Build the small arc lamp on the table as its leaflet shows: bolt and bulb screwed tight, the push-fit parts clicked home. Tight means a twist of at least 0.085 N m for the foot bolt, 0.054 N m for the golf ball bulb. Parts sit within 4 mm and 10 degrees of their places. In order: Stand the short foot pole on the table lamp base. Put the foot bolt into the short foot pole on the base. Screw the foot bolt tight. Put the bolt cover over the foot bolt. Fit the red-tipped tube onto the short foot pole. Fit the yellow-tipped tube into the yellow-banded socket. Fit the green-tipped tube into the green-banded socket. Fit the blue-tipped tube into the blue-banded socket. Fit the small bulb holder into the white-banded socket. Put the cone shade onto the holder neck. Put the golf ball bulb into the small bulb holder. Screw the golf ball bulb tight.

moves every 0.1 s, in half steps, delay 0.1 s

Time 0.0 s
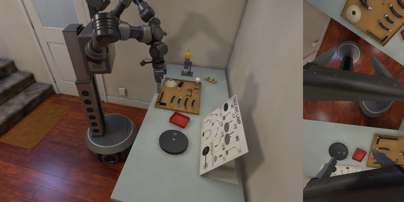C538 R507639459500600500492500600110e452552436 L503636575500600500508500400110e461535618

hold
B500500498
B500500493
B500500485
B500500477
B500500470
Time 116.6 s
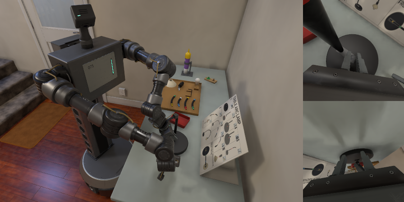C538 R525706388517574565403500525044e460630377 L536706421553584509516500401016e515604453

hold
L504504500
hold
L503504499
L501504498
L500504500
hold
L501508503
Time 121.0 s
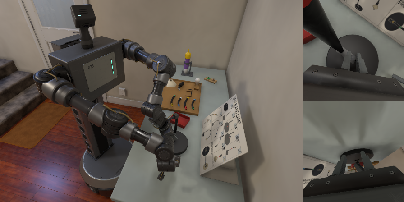C538 R525706388517574565403500525044e460630377 L536706421553584509516501401016e515604453

hold
hold
hold
L500514500499500502500
hold
hold
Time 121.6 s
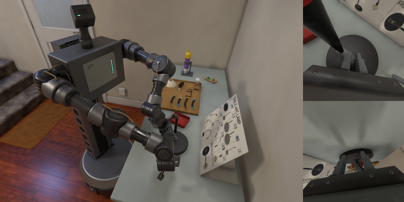C538 R525706389517574565403500525044e460630377 L536706421554584509516500401016e515605453

L502510501
L504506500
L503506499
L502506496
L499506497
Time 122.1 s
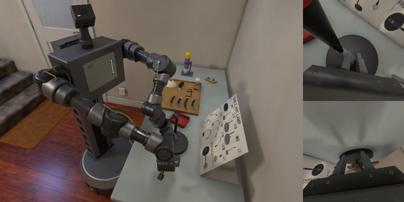C538 R525706388517574565403500525044e460630377 L536706421553584509516500401016e515604453

L497506496
L496506498
L496506500
L495506502
L495506504
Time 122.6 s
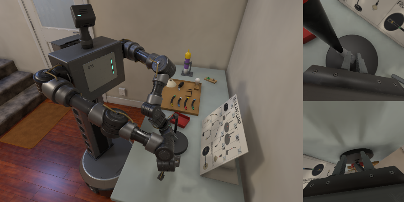C538 R525706388517574565403500525044e460630377 L536706421554584509516500401016e515605453

L497506505
L499506506
L503502504
L504500505
L505498503
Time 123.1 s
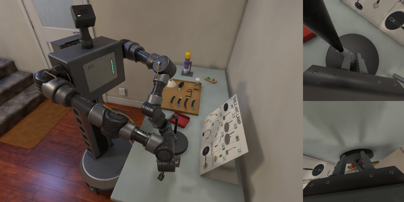C538 R525706388517574565403500525044e460630377 L535707421553584508516500401016e516605453

hold
L504498500
hold
L503500499
hold
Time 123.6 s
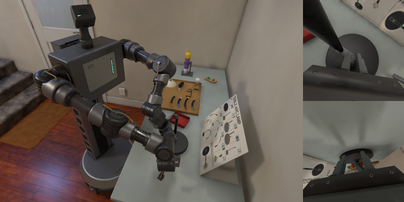C538 R525706388517574565403500525044e460630377 L536707421553584509516500401016e515605453

L502500501
L501500503
L501502503
L501504503
hold
L502504501
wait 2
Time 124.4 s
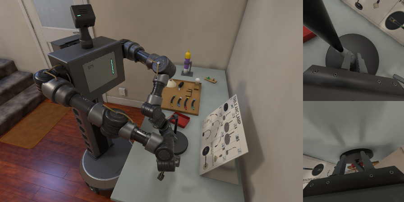C538 R525706388517574565403500525044e460630377 L536707421553584509516500401016e515605453

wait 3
L504510502
L504518502
L505524503501500503500
L507530504
L509532505
L510536503e510534510
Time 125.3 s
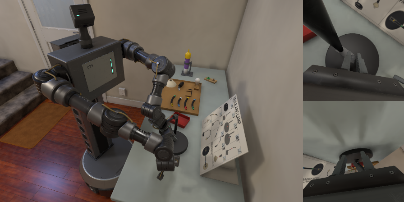C538 R524706389517574565403501525044e460630377 L535708421554584509516500401016e515606453

Le510532510
L510536503500500504500
hold
hold
hold
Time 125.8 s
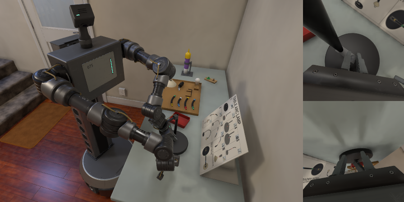C538 R524706389517574565403501525044e460630377 L536708421553584508516500401016e516608454

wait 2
L505520503
L501512503502500501500
L501506503
L499500502
L499496502
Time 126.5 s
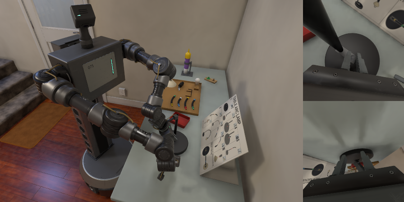C538 R525706388517574565403500525044e460630377 L536708421554584509516500401016e516607454

L499494502
hold
L499492502
hold
hold
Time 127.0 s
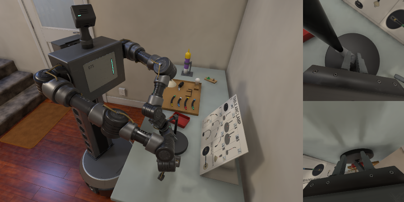C538 R525706388517574565403500525044e460630377 L536708421553584509516500401016e516607454

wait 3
L499496502
L499500502501498498511
hold
L499500502500500500500
hold
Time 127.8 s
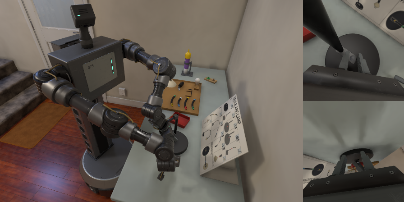C538 R525706388517574565403500525044e460630377 L536708421554584509517500401025e516607454

L494496499
L480464496
L460428499500498500500
L447418528499492502500e491424500
L442434567496484503500e490410506
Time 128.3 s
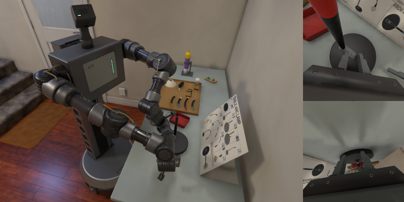C538 R525706388517574565403500525044e460630377 L532701421553584509516500401027e516602454

L448462606495476504500e501426516
L458482630495470504500e520448531
L469496644496464507500e528460537
L482500645494460508500e539470550
L494498644494456508500e555480568
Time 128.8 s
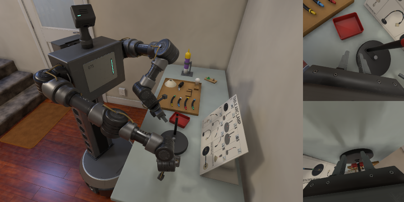C538 R525706388517574565403500525044e460630377 L521692446548586515536497407027e518586459

L506500643494454508500e571490588
L519500644493450510500e583502617
L533502642493446510500
L547504634490444510500
L561504625490442510500
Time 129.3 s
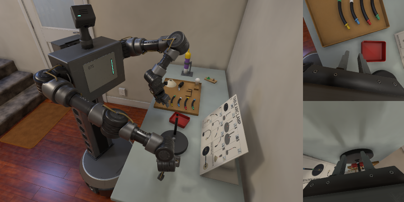C538 R525706388517574565403500525044e460631377 L525691484532591527573495432027e535583483

L577506611490442510500e553516712
L592506592491442509500
L609508563491444509500e512526653
L623512533492450507500e504536599
L619530511493458505500
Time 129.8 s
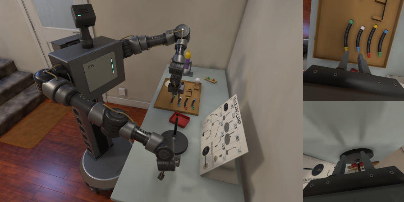C538 R525706389517574565403500525044e460630377 L544693506511595529596498471027e546586529

L599552501494468503500
L561566496496482503500
L525562495e507558486
L504540497e504542500
L499516497499500497500
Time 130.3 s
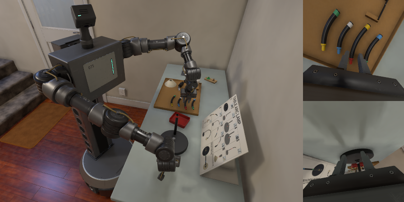C538 R525706388517574565403500525044e460630377 L564706507500596526600501494027e548599533

hold
hold
hold
hold
hold
L497518501500502500500
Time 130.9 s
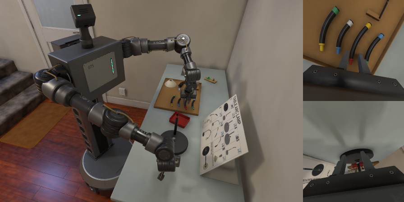C538 R525706388517574565403500525044e460630377 L564707507501597526600500495027e548602533

L496534500
L496542500e503538499
L498532499500500500473e501538503
L497520501e500526504
Le500506500
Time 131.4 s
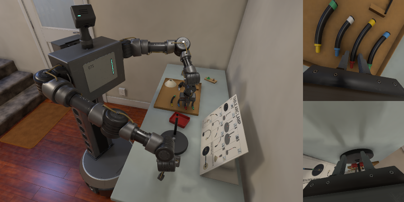C538 R525706388517574565403500525044e460631377 L564714507501596526600501494027e548608533

hold
hold
hold
L502492501
L500456500
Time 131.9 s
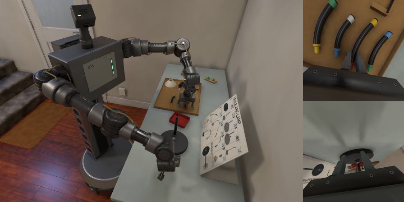C538 R525706388517574565403500525044e460630377 L564715507501597526600500494014e548609533

L496416498497500501500
L485390490484502509500
L471386482469504520500
L459404474455504530500
L454430467445500539500
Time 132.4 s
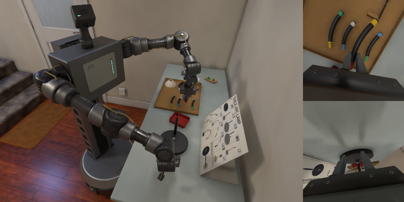C538 R525706388517574565403500525044e460630377 L561696505496599516600505492014e546598544

L454448462444494545500
L458456460446490551500
L463462458450486552500e486524540
L466464457452482556500
L470466459457480556500
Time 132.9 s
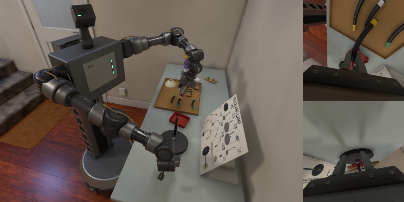C538 R525706388517574565403500525044e460630377 L551682496461588472592538488014e541599562

L473468461458478557500
L477470463463476557500
L478470464465474561500
L481470463467472562500
L486472463470470561500
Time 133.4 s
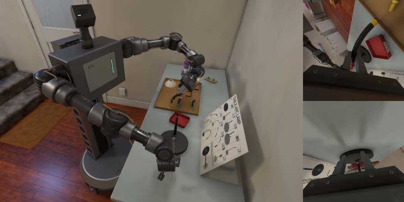C538 R525706388517574565403500525044e460630377 L544674486436546439567573485014e539611567

L487472464472470562500e458590546
L489472465473470560500e454590544
L490474468476470558500e454590535
L492476468476472558500e450594526
L495476466478470559500
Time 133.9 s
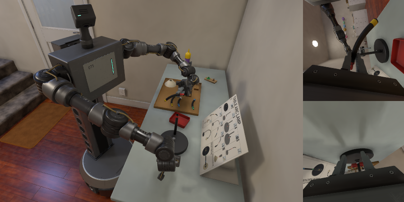C538 R525706388517574565403500525044e460630377 L541667478440502420532592479014e531632576

L496478464479468561500
L499478463480468564500
L500478462477468565500
L499478459477466565500
L501478460478464563500
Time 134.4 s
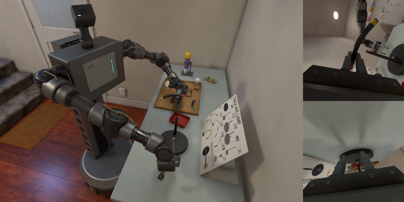C538 R525706388517574565403500525044e460630377 L540661469470464411491593465014e517654578

L502480458481466562500
L500480457481466562500
L499482454479464561500
L497482451479462561500
L497482446478462559500
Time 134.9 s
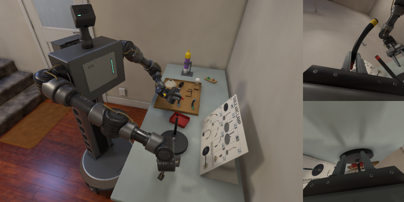C538 R525706388517574565403500525044e460630377 L540656458526446420457568440014e502674572

L495480441479462557500
L493478433477458556500e407598333
L490476429477456551500
L489480426476456549500
L488490428476456546500
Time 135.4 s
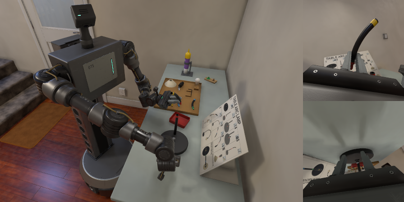C538 R525706389517574565403500525044e460630377 L539651443574458448458532415014e481698538

L488514446481466535500
L492540468490480519500
L497542489496492507500
L502524501499498502500
hold
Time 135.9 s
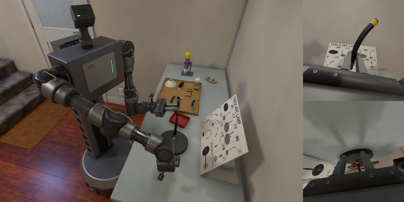C538 R525706388517574565403500525044e460630377 L537655432593474473475512404014e460700504

hold
hold
hold
hold
L499500497497498501500
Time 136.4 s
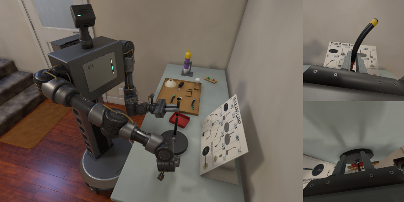C538 R525706388517574565403500525044e460630377 L537656432593474472475512404014e460700504

L498502495495498502500
L499502493495498502500
L501504494495498502500
L502506496
L500508500
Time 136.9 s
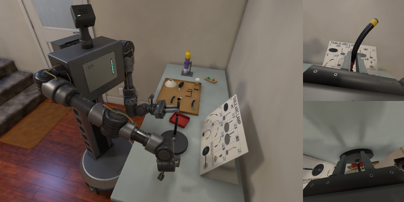C538 R525706388517574565403500525044e460630377 L537656431593474475476508403014e459699502

L499510502
L500510500
L500506500
hold
hold
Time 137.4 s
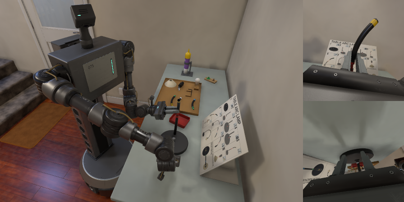C538 R525706388517574565403500525044e460630377 L537658431593474475476508403014e458700502

hold
hold
L500510500
L498520499
L498524499501500503500
L498518499500500504500
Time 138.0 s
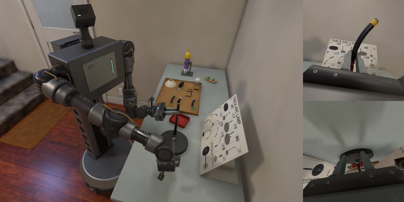C538 R525706388517574565403500525044e460630377 L537661431593474475476507403014e458700503

L498516499501500507500
L496520500502500508500
L496524500
L496526500503500511500
hold
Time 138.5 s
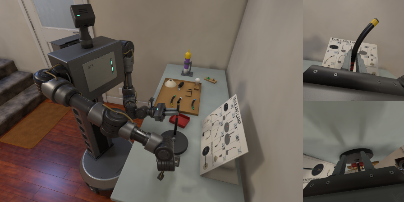C538 R525706389517574565403500525044e460630377 L537662431594475476477507403014e457700503

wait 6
L498516499503500504500
L499508497502500501500
L501502498501500498500
L501496498499500497500
L501492498500500496500
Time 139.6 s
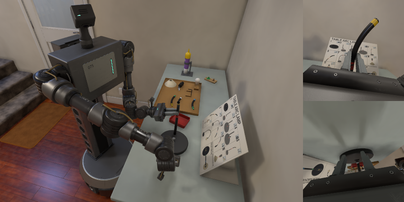C538 R525706389517574565403500525044e460630377 L537662431594476476477507403014e457700503

L501490498498500495500
L501488498
hold
hold
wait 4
L501492498e512500502
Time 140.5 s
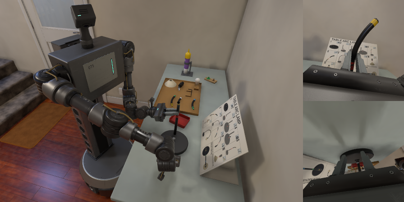C538 R525706388517574565403500525044e460630377 L537662431594475476477507403014e457700503

L501496498499500497520
hold
hold
hold
L494502503500500500500
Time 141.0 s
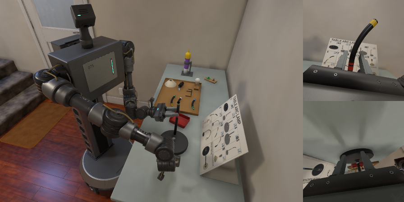C538 R525706388517574565403500525044e460630377 L537661430594474476477507403034e458700503

L459512517502502501500
L432522534504504502500
L457526568515512506500
L511522599526522511500
L556518616533528515500e584500674
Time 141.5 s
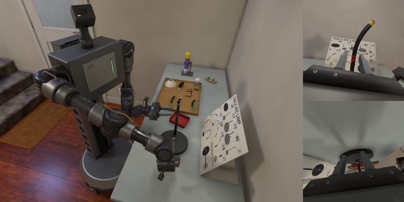C538 R525706388517574565403500525044e460630377 L528665437593477471473511404034e452702513

L571516614533530515500e613476684
L571518610535532514500e625446700
L562524610539532516493e613410714
L549526600539530516500e602378704
L537528588535528516500e609342682
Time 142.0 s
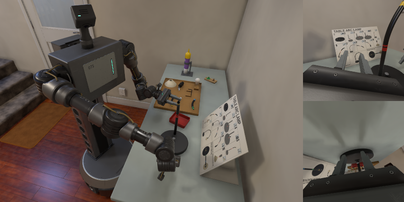C538 R525706388517574565403500525044e460631377 L544670465583502444447532422034e477693560

L531528578533526515500
L528530576533526515500
L524532578533528515500
L518532582535530516500
L515534592540534519500
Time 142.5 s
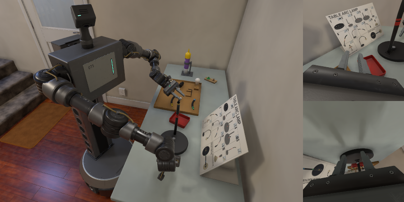C538 R525706388517574565403500525044e460630377 L552677485566529431427543448027e504647596

L512540601546538520500
L509544611550542522500
L502542616553544524500
L495536615555546525500
L489530610555546525500
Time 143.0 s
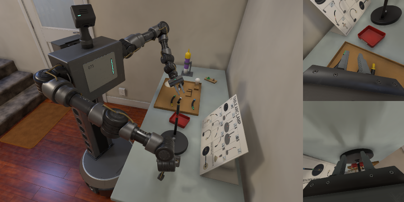C538 R525706388517574565403500525044e460630377 L554687507539561431410542487027e516594596

L483522593554546526500
L473518572555546525500
L466526552553544524500e559452402
L463544535546540520500e568478393
L471560521533530515500e564516414
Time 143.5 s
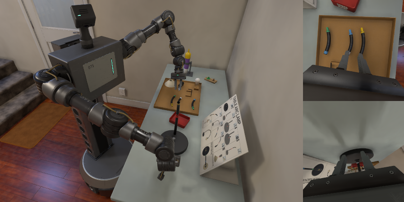C538 R525706389517574565403500525044e460630377 L549694532498593464410514541027e525575579

L485568510516516508500e546542452
L495556504
L499530502
hold
hold
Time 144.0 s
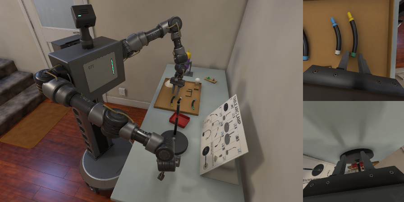C538 R525706389517574565403500525044e460630377 L546707535486597480416500555027e535581567

L498498499
hold
hold
hold
hold
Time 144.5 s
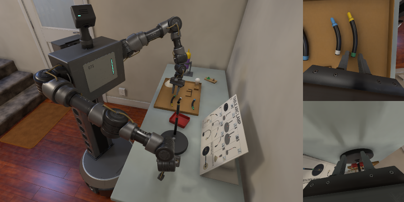C538 R525706388517574565403500525044e460630377 L546707535487597480416500554027e535581567

hold
hold
L497518501
L496534503
L496540503
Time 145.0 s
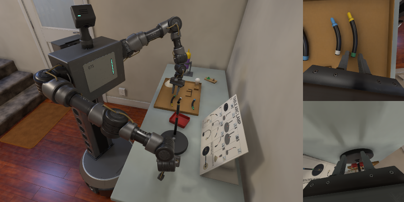C538 R525706388517574565403500525044e460630377 L546708535487597480416500554027e535582567

L500532500500500500473
L500520500
hold
hold
hold
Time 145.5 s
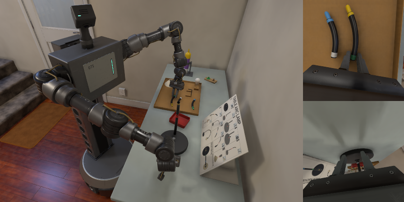C538 R525706388517574565403500525044e460630377 L545714535487597480416500554016e537588566

hold
L500492500
L500454500
L504412497496498498500
L523392494481492490500e440424559
